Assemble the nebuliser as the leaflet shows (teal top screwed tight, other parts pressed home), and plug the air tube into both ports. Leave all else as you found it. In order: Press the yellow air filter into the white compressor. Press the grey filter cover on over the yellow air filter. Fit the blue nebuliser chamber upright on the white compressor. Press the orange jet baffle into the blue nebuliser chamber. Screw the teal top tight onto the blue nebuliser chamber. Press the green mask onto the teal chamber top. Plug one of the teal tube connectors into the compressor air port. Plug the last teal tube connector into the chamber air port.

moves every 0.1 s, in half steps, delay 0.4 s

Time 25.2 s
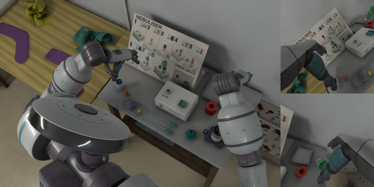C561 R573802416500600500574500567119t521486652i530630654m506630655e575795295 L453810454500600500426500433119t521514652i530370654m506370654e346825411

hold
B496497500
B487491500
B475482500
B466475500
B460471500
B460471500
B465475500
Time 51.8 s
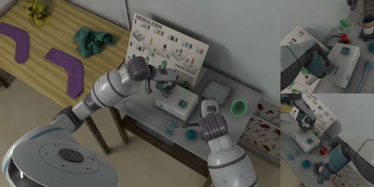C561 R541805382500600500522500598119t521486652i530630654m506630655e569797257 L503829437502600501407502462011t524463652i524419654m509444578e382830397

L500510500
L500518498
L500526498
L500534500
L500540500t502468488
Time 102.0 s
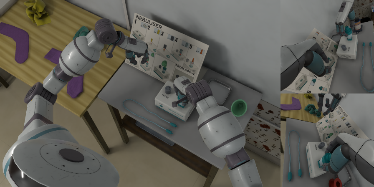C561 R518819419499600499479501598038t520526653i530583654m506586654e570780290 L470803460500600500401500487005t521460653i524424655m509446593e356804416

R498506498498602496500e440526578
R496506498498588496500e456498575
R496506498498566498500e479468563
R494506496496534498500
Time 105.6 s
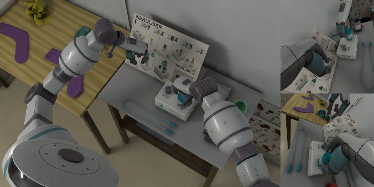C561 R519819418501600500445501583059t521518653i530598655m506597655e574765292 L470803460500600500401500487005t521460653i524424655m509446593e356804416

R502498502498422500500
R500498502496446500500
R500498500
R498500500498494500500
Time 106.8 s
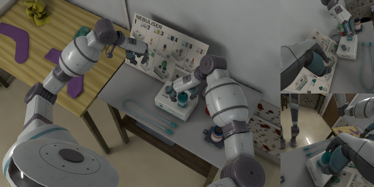C561 R520819418500600499400500500058t521519653i530597655m506597655e561769314 L470803460500600500401500487005t521460653i524424655m509446593e356804416

Rt500504500i500494500m500495500
Rt500499500i500494500m500495500
Ri500494500m499495500
Rt501510499i500494499m500497499
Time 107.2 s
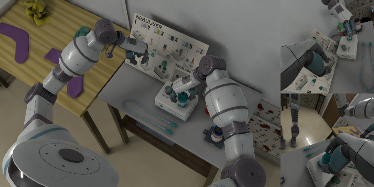C561 R519819417500600499400500500048t521523653i530592655m506592655e562769313 L470803460500600500401500487005t521460653i524424655m509446593e356804416

Rt502525495i500487496m500494498
Rt503538489i499479493m500490496
R500504502t503537489i499478493m500489496
R500510502t503538488i499476492m501486495
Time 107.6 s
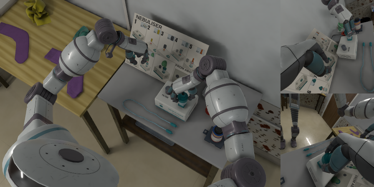C561 R519819417500600499400500500043t521523653i530585655m506587655e562769313 L470803460500600500401500487005t521460653i524424655m509446593e356804416

R498512502500514500500
R498512502500536498500
R498512502500562498500e533512442
R498512502500582500500e540510425
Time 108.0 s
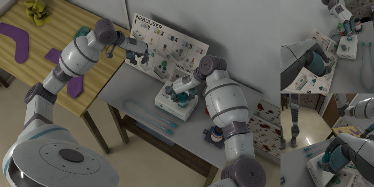C561 R519819417500600499400500500038t522527653i530584655m505587654e562769313 L470803460500600500401500488005t521460653i524424655m509446593e356804416

R498512502502586500500e538508425
R498512500502574500500e529506436
R498512500502560502500e520504451
R498512500502548502500e515502465
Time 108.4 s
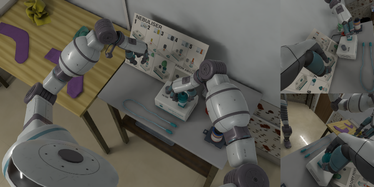C561 R519819417501600499403502523038t522527653i530584654m506586654e565771307 L469803460500600500401500487005t521460653i524424655m509446593e356804416

R498512500502542500500
R500512500502540500500
R500512500500538500500
R500512500500538500500
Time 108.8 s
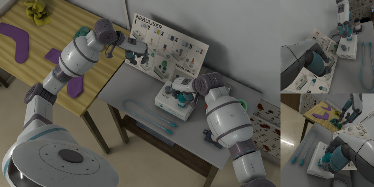C561 R518819418501600499428501570038t521527653i530583654m506586654e571770295 L469803460500600500401500487005t521460653i524424655m509446593e356804416

R500512500500538500500
R500512500500538500500
R500512500500538500500e498506496
R500512500500540500500e498508498
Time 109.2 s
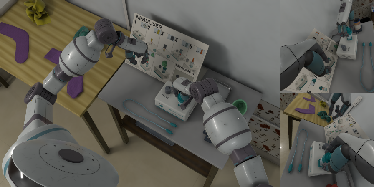C561 R518819418501600500451500587038t521527653i530584654m506587654e573770291 L469803460500600500401500487005t521460653i524424655m509446593e356804416

R500512500500540500500
R500512500500540500500
R502510500500536498500t509537489
R502510500500526498500
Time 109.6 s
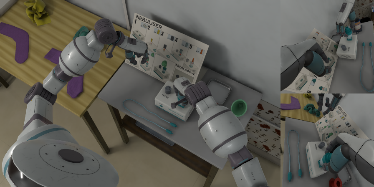C561 R518819418500600500476500597038t519528653i530583654m506588654e574771290 L469803460500600500401500487005t521460653i524424655m509446593e356804416

R502510500498518500500
R502510498498514500500t511537489m500484495
R502502500500496500500
hold
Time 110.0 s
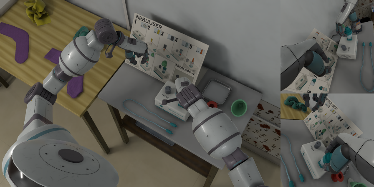C561 R518819418500600500502500600038t516528653i531583654m506589654e572773291 L469803460500600500401500487005t521460653i524424655m509446593e356804416

Rt511537488
R500502500
hold
R500504500
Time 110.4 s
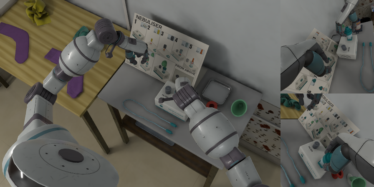C561 R518819419501600500508500600038t518528653i531583654m506588654e572774292 L469803460500600500401500487005t521460653i524424655m509446593e356804416

R500510500
R500512500500508500500
R500512500500524500500
R500512500500528500500
R500512500500518500500t513537488
R502510500500508500500
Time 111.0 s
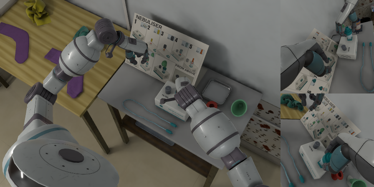C561 R518819419500600500506500600038t519528653i531583654m506588654e572774291 L470803460500600500401500487005t521460653i524424655m509446593e356804416

hold
Rt517538488i498478493
R502508500t510522496i498488497m500491498
R500504500t501502500i500499500m500499500
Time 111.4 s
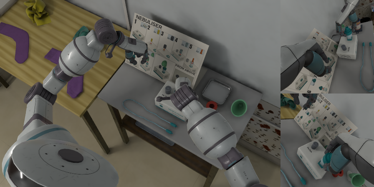C561 R518819419501600501518499598037t515528652i531583654m506588654e571776293 L469803460500600500401500487005t521460653i524424655m509446593e356804416

R500502500t500499500i500501500m500501500
hold
Rt501500500
Rt501500500i500501500m500501500
Rt502496500i500504500m500504500
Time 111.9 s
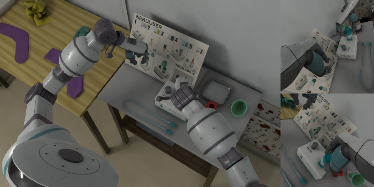C561 R518819419500600501518499598040t514526653i531584654m506590655e571776293 L469803460500600500401500487005t521460653i524424655m509446593e356804416

Rt505493500i499511500m500508499
Rt506492501i498515500m500509500
Rt504496501i499509500m500504500
Rt502499500i500502500
Rt501501500i500499500m500498500
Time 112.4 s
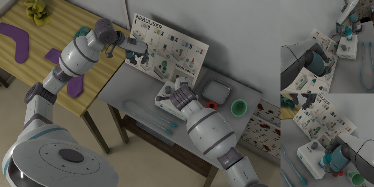C561 R518819419500600501520499598044t515524653i531586654m506592655e571776293 L470803460500600500401500487005t521460653i524424655m509446593e356804416

hold
hold
R500486500
R500466500e506476506
R502442500e512462507
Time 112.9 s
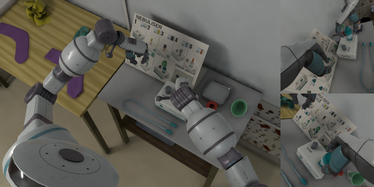C561 R518820419500600501520499598060t521518653i530598654m506598655e570776293 L470803460500600500401500487005t521460653i524424655m509446593e356804416

R506430494500496500500
R526438480500484506500
R547454463499472510500
R560470454501468512500
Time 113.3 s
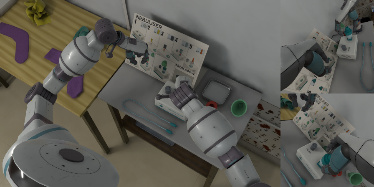C561 R518815419501600501520499598059t521518653i530598654m506598655e571774293 L470803460500600500401500487005t521460653i524424655m509446593e356804416

R556474456501468512500
R541482467499474510500
R526488480500484506500
R513496493500492504500
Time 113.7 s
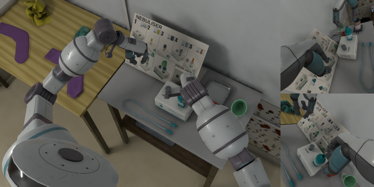C561 R524803414497600501506500600059t521518653i530598654m506598655e576767288 L469803460500600500401500487005t521460653i524424655m509446593e356804416

hold
hold
hold
B504500500
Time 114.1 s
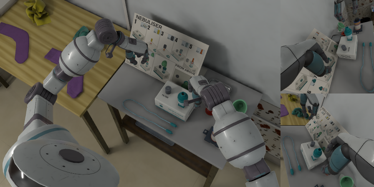C561 R531800408491600500491499600059t521518653i530598654m506598655e579766277 L470803460500600500401500487005t521460653i524424655m509446593e356804416

B517500500
B532500500
B541500500
B539500500
B526500500
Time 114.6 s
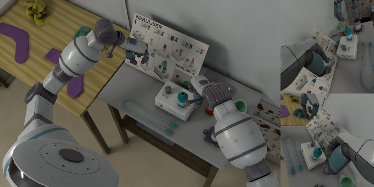C561 R532799408491600500490499599059t521518653i530598654m506598655e580766277 L470803460500600500401500487005t521460653i524424655m509446593e356804416

hold
hold
hold
hold
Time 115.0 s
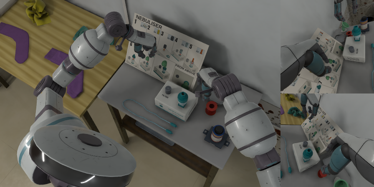C561 R543800418490600500490499600059t521518653i530598654m506598655e591766286 L481804471500600500401500487005t521460653i524424655m509446593e367804426

hold
hold
hold
hold
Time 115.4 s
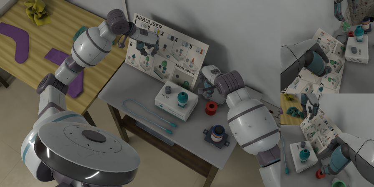C561 R543799419491600500490499599059t521518653i530598654m506598655e592766288 L481802471500600500401500487005t521460653i524424655m509446593e368804427

hold
hold
hold
Rt500497501i499504501m500496498
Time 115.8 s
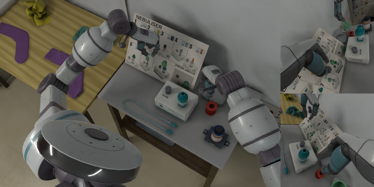C561 R545800420490600500490499600059t521518653i530598654m506598655e592766288 L483803472500600500401500487005t521460653i524424655m509446593e368804427

Rt500488502i497514502m500479487
Rt500478500i494524500m502462465
Rt501475498i493523498m502467454
Rt501480497i495516496m503481456
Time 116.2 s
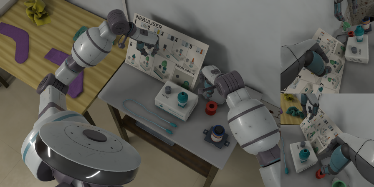C561 R544800419490600500490499600059t521518653i530598654m506598655e592766288 L482803472500600500401500487005t521460653i524424655m509446593e368804427

hold
hold
Rm500500496
Ri500501500
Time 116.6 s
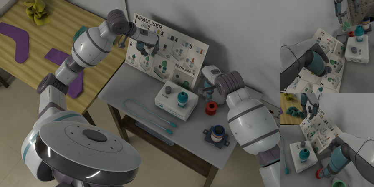C561 R544800419490600500490499600074t521497654i524622655m507560619e592766288 L482803471500600500401500487005t521460653i524424655m509446593e368804427

R504502500t500502501i500490502m500500499
R514506501500496502500t500506501i500486502
R528516502500492504500t500509501i500485501
R550528506500486504500t500511501i500488500
